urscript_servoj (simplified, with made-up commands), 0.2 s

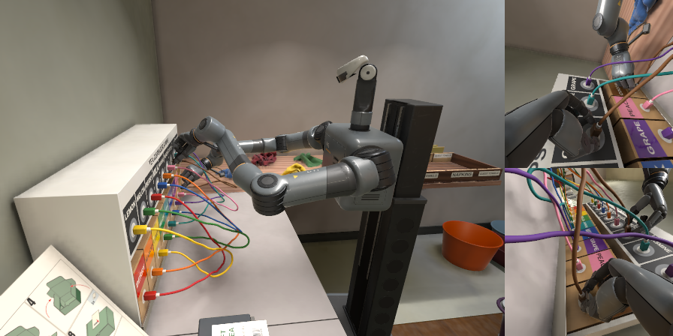R joints 39 60 -35 77 129 -33 -100, 732 -252 73, 70 19 -69, 20 88 44, 0, tips 15 36 123, 25 60 125, 6 45 64, -14 43 56. L joints 74 26 -55 87 38 -54 -6, 708 -86 260, 69 7 -72, -29 94 -19, 11, tips 17 -27 123, 25 -65 124, 6 -44 74, -13 -40 66. Torso joints 554. Base. Camera 429 911 567, -2 -94 -33, -100 2 1
right: servoj([0.6880, 1.0440, -0.6177, 1.3445, 2.2571, -0.5767, -1.7448])
right: rq_move(255)
right: set_thumb([0.015, 0.036, 0.123])
right: set_index([0.025, 0.060, 0.125])
right: set_middle([0.006, 0.045, 0.064])
right: set_ring([-0.014, 0.043, 0.056])
left: servoj([1.2950, 0.4600, -0.9622, 1.5146, 0.6633, -0.9492, -0.1049])
left: rq_move(225)
left: set_thumb([0.017, -0.027, 0.123])
left: set_index([0.025, -0.065, 0.124])
left: set_middle([0.006, -0.044, 0.074])
left: set_ring([-0.013, -0.040, 0.066])
set_torso([0.554])
set_base([0.000, 0.000, 0.0000])

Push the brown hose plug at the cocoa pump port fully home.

right: servoj([0.6884, 1.0438, -0.6194, 1.3435, 2.2560, -0.5756, -1.7431])
right: set_thumb([0.025, 0.062, 0.112])
right: set_index([0.023, 0.034, 0.113])
right: set_ring([-0.013, 0.043, 0.056])
left: servoj([1.2417, 0.4666, -0.9871, 1.5678, 0.4924, -0.9126, -0.0565])
left: rq_move(224)
left: set_index([0.025, -0.066, 0.124])
set_base([0.000, 0.000, -0.0001])
